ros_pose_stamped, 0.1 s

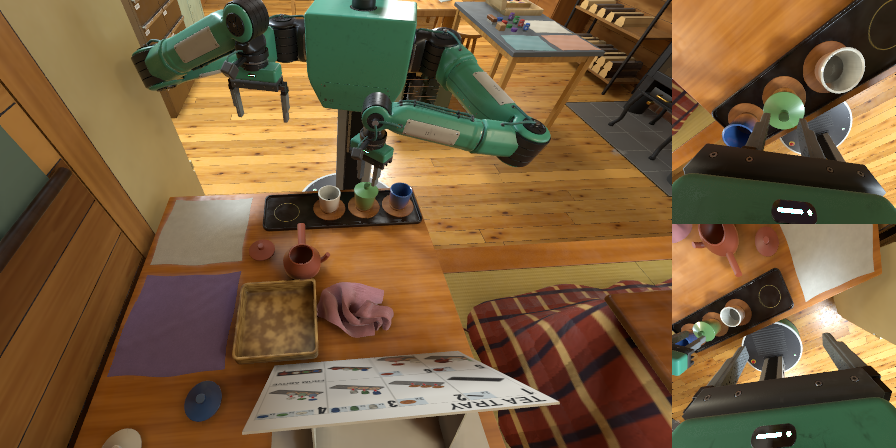R 461 -197 313, 0 0 -100, 0 -100 0, 110. L 446 87 137, -1 0 -100, -50 -87 0, 40. Base. Camera 1134 102 725, -64 -10 -76, -17 98 2
right_pose: {position: {x: 0.4607, y: -0.1974, z: 0.3134}, orientation: {x: -1.000, y: 0.000, z: 0.001, w: 0.000}}
right_gripper: {position: 0.1100}
left_pose: {position: {x: 0.4458, y: 0.0873, z: 0.1367}, orientation: {x: 0.966, y: -0.259, z: -0.003, w: 0.001}}
left_gripper: {position: 0.0403}
base: {forward: 0.0000, left: 0.0000, turn_left: 0.000}

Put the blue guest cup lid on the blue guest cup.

right_pose: {position: {x: 0.4607, y: -0.1970, z: 0.3134}, orientation: {x: -1.000, y: 0.000, z: 0.000, w: 0.000}}
left_pose: {position: {x: 0.4478, y: 0.0939, z: 0.1579}, orientation: {x: 0.969, y: -0.246, z: -0.003, w: 0.001}}
